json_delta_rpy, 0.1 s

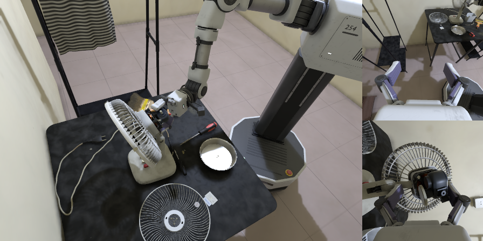R 647 -607 977, 93 -36 -1, -5 -18 98, 96. L 542 277 1061, 51 -69 -51, -81 -59 -2, 96. Camera 1068 -445 1533, -63 -12 -77, -30 95 10

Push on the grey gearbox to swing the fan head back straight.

{"right": {"rotation": {"roll": -0.2, "pitch": -0.4, "yaw": -0.2}}}
